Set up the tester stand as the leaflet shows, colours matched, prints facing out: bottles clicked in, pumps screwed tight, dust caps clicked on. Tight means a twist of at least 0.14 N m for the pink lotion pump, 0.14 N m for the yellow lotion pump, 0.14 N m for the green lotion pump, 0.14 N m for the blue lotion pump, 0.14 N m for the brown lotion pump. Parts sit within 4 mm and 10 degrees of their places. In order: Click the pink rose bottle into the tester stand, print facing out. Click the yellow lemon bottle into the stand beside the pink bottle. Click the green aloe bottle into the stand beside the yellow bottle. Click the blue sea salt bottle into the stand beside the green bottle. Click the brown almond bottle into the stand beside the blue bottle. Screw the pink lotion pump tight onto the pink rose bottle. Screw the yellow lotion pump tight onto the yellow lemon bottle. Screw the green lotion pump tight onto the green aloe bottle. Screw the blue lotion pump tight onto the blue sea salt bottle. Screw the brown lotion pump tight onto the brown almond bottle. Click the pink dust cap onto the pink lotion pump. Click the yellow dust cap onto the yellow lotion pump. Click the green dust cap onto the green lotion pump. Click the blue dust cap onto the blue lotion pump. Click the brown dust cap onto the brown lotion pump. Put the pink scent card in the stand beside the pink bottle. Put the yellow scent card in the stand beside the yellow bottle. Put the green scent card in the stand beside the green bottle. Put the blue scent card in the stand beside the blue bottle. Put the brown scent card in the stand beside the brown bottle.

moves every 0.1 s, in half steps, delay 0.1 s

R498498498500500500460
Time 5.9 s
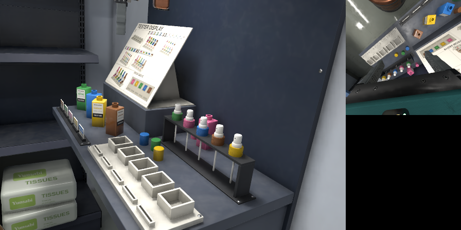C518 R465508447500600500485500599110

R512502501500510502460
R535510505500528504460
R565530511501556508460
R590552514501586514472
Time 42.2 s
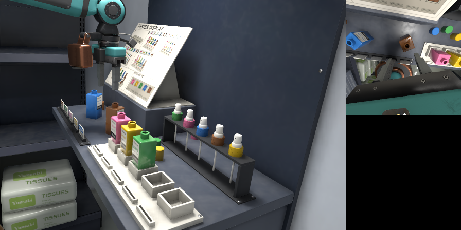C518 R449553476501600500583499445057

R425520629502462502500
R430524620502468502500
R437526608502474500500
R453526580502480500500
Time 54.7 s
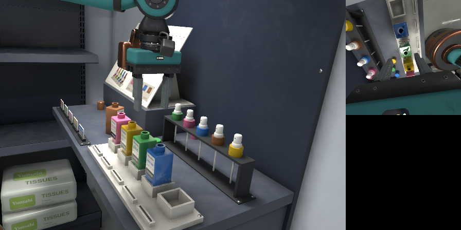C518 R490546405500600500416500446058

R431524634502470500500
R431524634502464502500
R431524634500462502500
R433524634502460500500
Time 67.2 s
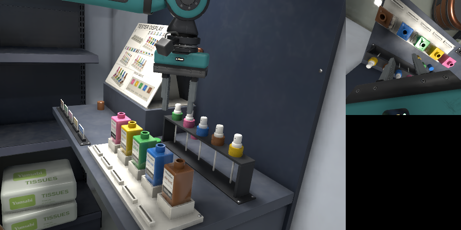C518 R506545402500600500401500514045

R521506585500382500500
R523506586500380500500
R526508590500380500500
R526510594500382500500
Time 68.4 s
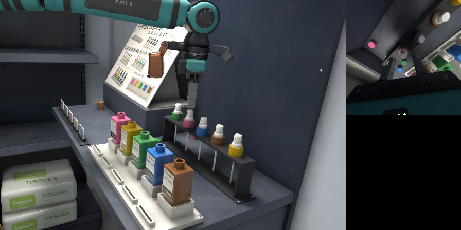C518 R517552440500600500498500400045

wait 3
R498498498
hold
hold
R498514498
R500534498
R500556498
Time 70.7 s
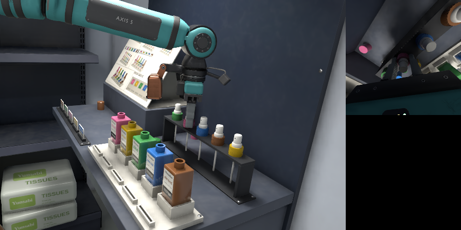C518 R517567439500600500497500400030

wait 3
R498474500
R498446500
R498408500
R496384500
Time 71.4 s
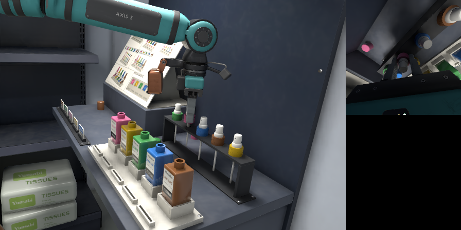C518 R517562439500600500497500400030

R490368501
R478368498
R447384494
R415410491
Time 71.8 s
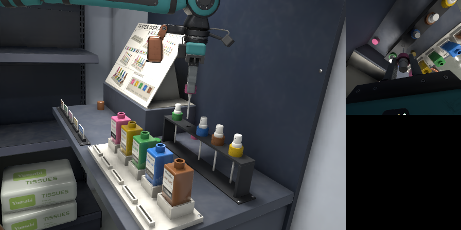C518 R515539439500600500497500400030

R385446490
R369480489
R365506489
R365518489
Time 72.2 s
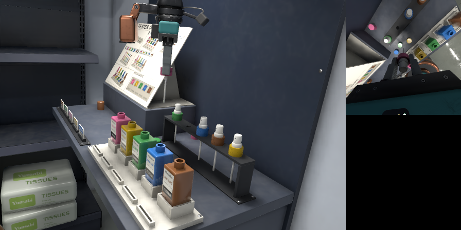C518 R495531438501600500497500400030

R375522491
R391524491
R419524493
R447524494
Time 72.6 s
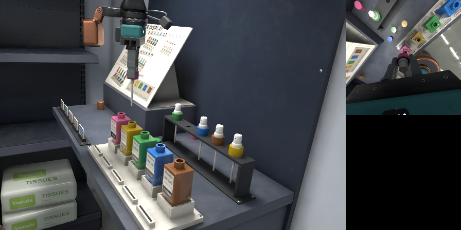C518 R474535436501600500497500400030

R474514496
R488506499
hold
hold
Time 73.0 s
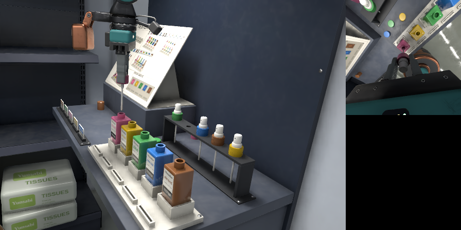C518 R469538436500600500497500400030

hold
R498504498
R498514498
R498532500
R498548500
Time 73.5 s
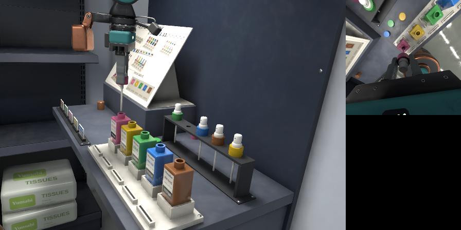C518 R469539436500600500497500400030

R500558500
R498562500
R498560500
R498556498
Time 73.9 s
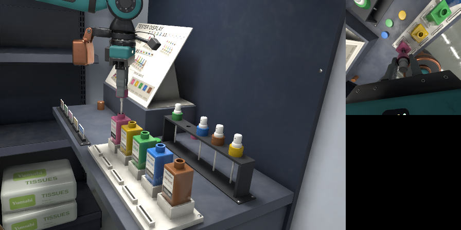C518 R469549436500600500497500400030

R498546498
R498536498
R498524500
R498516500
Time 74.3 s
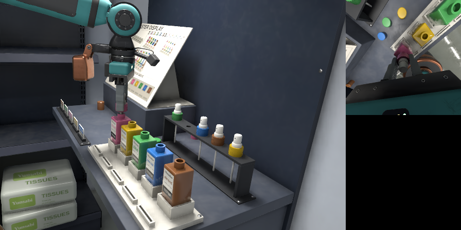C518 R469558436500600500497500400030

R500510500
R498508500
hold
hold
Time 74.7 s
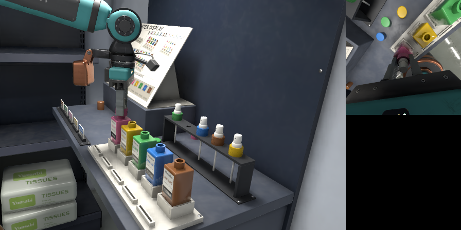C518 R469561436500600500497500400030

hold
R498500500500546500504
R498502500500592500500
R498502498500622500500
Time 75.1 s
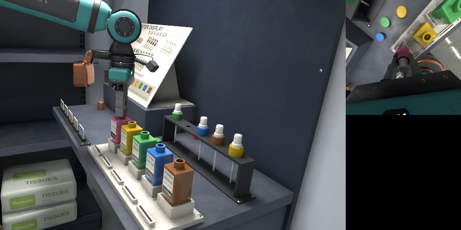C518 R469562436500600500482500402031

R498502498500628500500
R498502498500630500500
R498502500500632500500
R498502500500632500500
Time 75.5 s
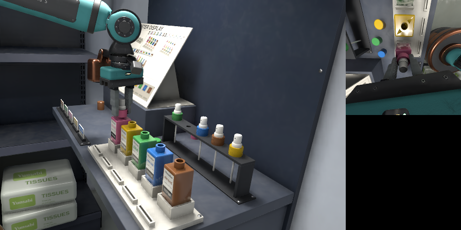C518 R469562436500600500423500436031

R498502500500632500500
R498502498500632500500
R498502498500632500500
R498502498500632500500
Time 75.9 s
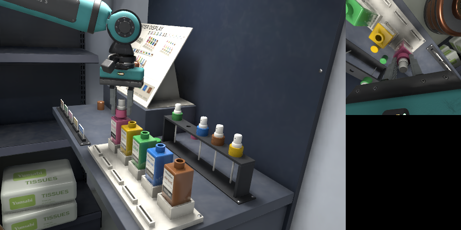C518 R469562436500600500403500523031

R498502498500632500500
R498502500500632500500
R498502500500632500500
R498502500500632500500
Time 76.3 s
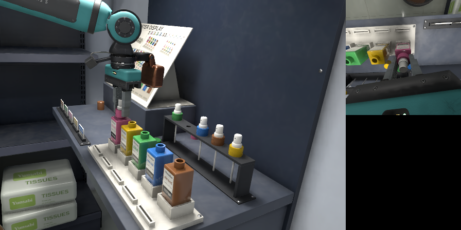C518 R469562436500600500442500581031

R498502498500632500500
R498502498500632500500
R498502500500632500500
R498502500500630500500
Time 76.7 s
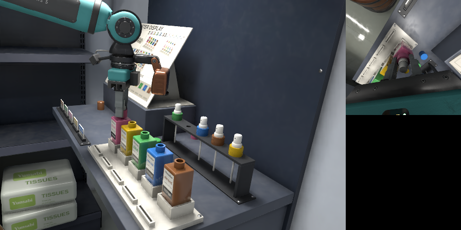C518 R469562436500600500520500598031

R498502500500630500500
R498502500500632500500
R498502500500632500500
R498502500500632500500
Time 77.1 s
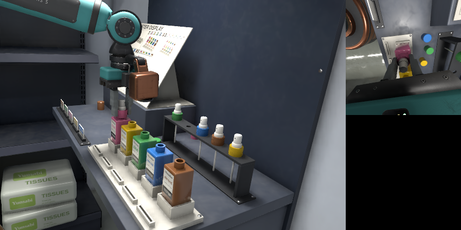C518 R469562436500600500585500553031

R498502500500632500500
R498502500500632500500
R498502500500632500500
R498502500500630500500
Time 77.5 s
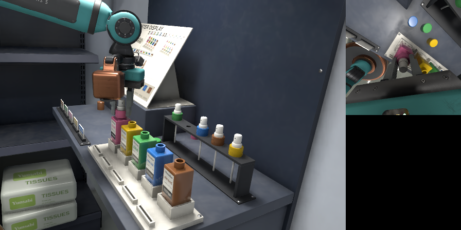C518 R469562436500600500593500463031

R498502500500624500500
R498502498500594500500
R498502498500560500510
R498502498500528500508
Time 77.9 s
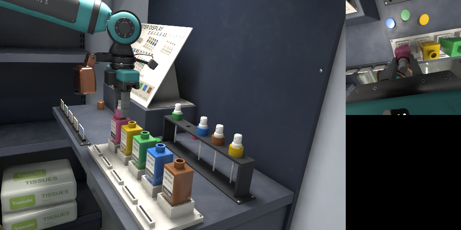C518 R469562436500600500549500413032

hold
hold
R498496500500492500500
R500494500500454500500
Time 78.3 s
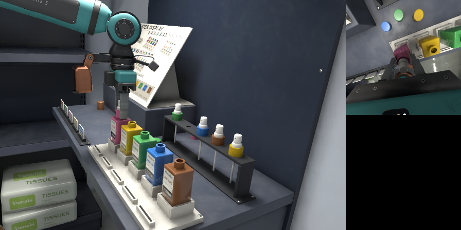C518 R469563436500600500541500409039

R500494500500410500500
R498494500500380500500
R498496500500370500500
R498496500500368500500
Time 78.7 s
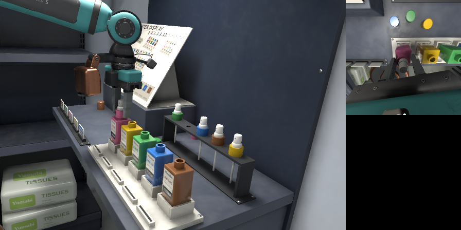C518 R469562436500600500577500436039

R498498498500368500500
R498498498500368500500
R498498498500368500500
R498498500500366498500
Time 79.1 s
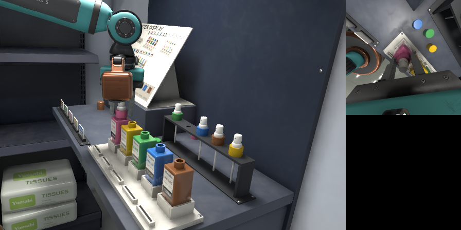C518 R469562436500600500599500513039

R498498500502368498500
R498498500502368500500
R498498498500368500500
R498498500500368500500
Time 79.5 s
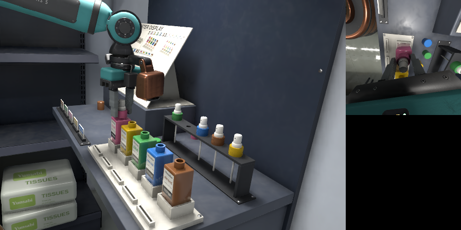C518 R469562436500600500549500587039

R498496500500368498500
R498496500502368500500
R498498498500368500500
R498498498500368500500
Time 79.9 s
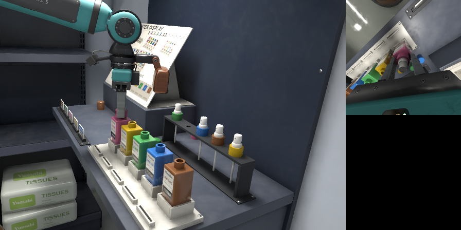C518 R469562436500600500478500598039

R498498498500368500500
R498498500502368500500
R498498500502368500500
R498498500500368500500
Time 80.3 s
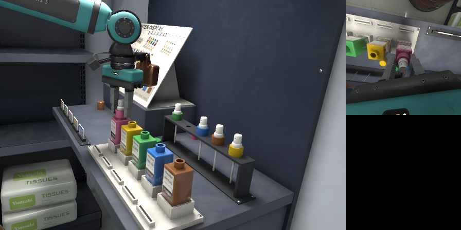C518 R469562436500600500409500541039

R498498498500368500500
R500498498500368500500
R500498498500368500500
R498498500500368500500
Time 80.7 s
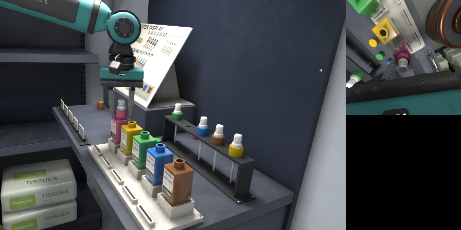C518 R469562436500600500405500470039

R498498500500368500500
R498498500500368500500
R498496500498374500500
R498498500498406500500
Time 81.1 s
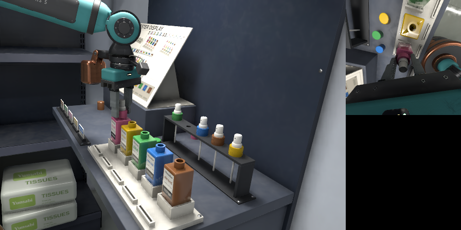C518 R469562436500600501457501410039

R498498500500446500495
R500498500500478500500
R498498498500494500495
hold
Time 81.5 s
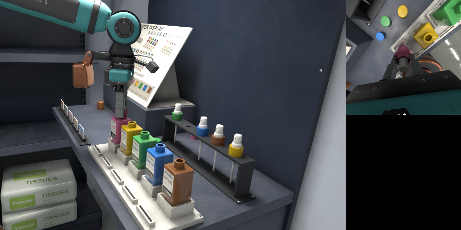C518 R469562436500600500501500400031

R498498500500500500495
hold
R498498500500500500495
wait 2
R498500500500546500500
R498502500500592500500
R498502500500624500500
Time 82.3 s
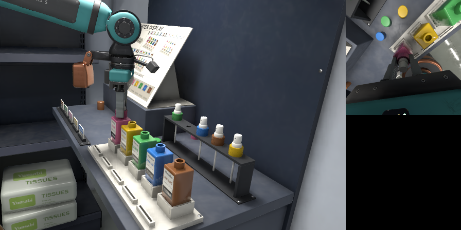C518 R469562436500600500494500400031

R498502500500630500500
R498502500500632500500
R498502500500632500500
R498502500500632500500
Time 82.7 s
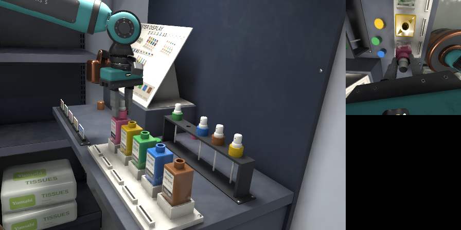C518 R469562436500600500425500434031

R498502500500632500500
R498502500500632500500
R498502500500634500500
R498502500502634500500
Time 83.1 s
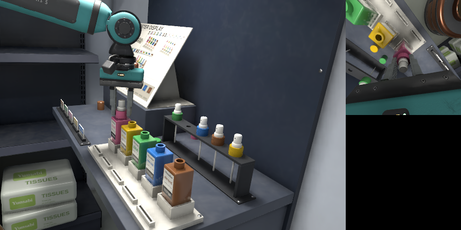C518 R469562436500600500400500510031

R498502500502632500500
R498502500500632500500
R498502500500632500500
R498502500500632500500
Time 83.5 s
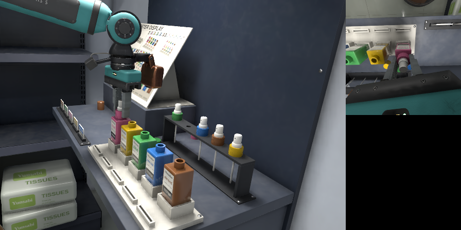C518 R469563436500600500440500580031

R498502500500632500500
R498502500500632500500
R498502500500634500500
R498502500500634500500
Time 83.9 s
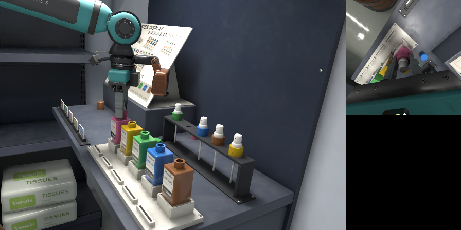C518 R469563436500600500528500596031

R498502500500632500500
R498502500500632500500
R498502500500632500500
R498502500500634500500
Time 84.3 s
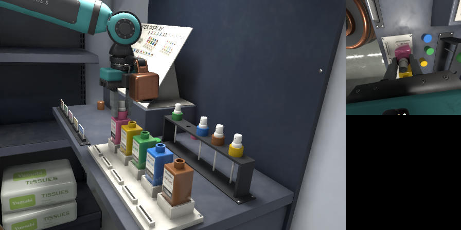C518 R469563436500600500584500553031

R498502500500632500500
R498502500500632500500
R498502500500632500500
R498502500500634500500
